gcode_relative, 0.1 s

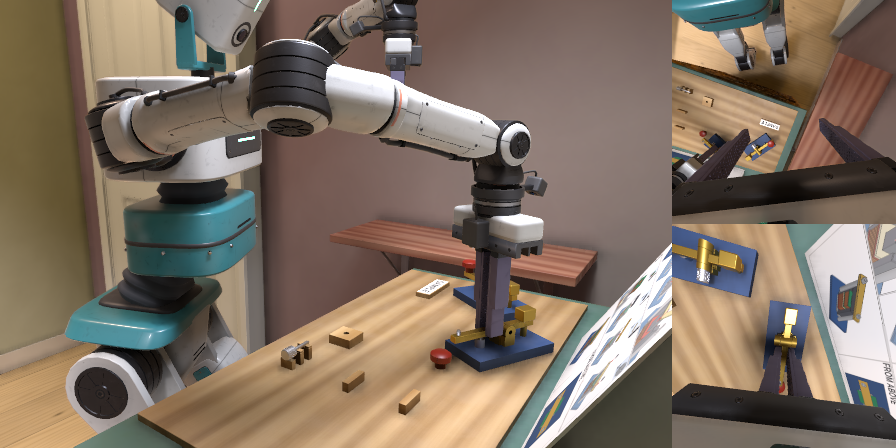R 569 -217 57, 1 0 -100, 54 -84 0, 11. L 423 124 322, 0 0 -100, 0 100 0, 128. Base. Camera 444 -926 359, -13 97 -22, 99 14 0

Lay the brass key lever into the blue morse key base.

T1 G91 G1 X0.1 Y0.2 Z-1.1 A0.0 B0.0 C0.0 S23.7
